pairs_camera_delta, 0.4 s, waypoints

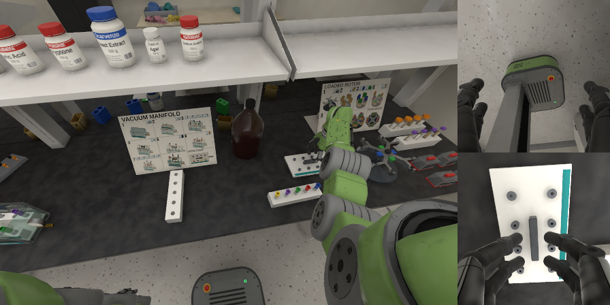R 435 16 884, 0 62 78, 14 78 -62, 27, tips 18 -22 146, 18 21 146, -18 21 146, -18 -21 146. L -441 672 730, 29 62 73, 12 -78 62, 126, tips 18 74 147, 18 -74 147, -18 -74 147, -18 74 147. Base. Head -8 51. Camera 1684, 0 -62 -78

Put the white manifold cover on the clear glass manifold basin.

R: position x=-3 y=+17 z=+22 rotation rx=+0.4 ry=-0.3 rz=-0.3 grip=-1 thumb thumb_x=+0 thumb_y=+1 thumb_z=+0 index index_x=+0 index_y=+0 index_z=+0 middle middle_x=+0 middle_y=-1 middle_z=+0 ring ring_x=+0 ring_y=+1 ring_z=+0 | L: position x=+0 y=+0 z=+0 rotation rx=+0.1 ry=+0.0 rz=+0.0 ring ring_x=+0 ring_y=+0 ring_z=+0 | base forward=+0 left=+0 turn_left=+0.0
